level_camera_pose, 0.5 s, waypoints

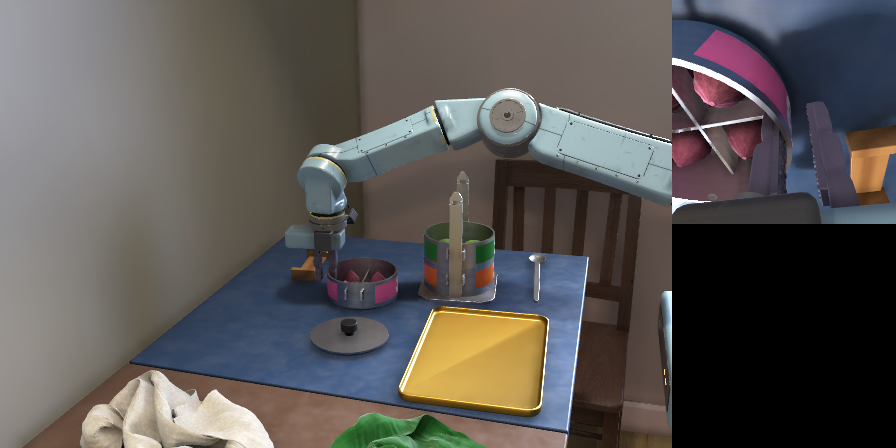R -33 522 1276, 0 100 0, -97 0 23, 15. Camera 566, -1 32 95, 100 4 0
R492630569500600500403500523015

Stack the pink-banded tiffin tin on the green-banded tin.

R492630569500600500403500523000
